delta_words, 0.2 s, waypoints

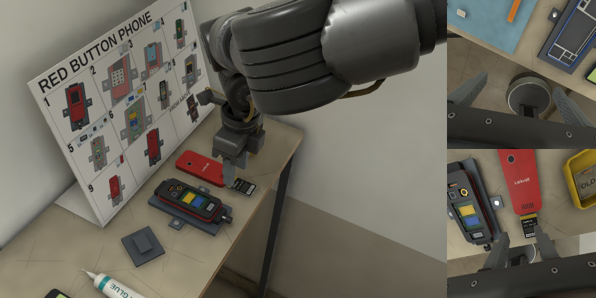R 47 595 567, 0 100 0, 49 1 87, 42. L -182 536 33, 0 100 0, 26 0 96, 110. Base. Camera 654, 3 69 73, 100 -4 0

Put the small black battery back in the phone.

R right 17 down 11 away 8 tipaway 0 L down 1 near 1 B500500500
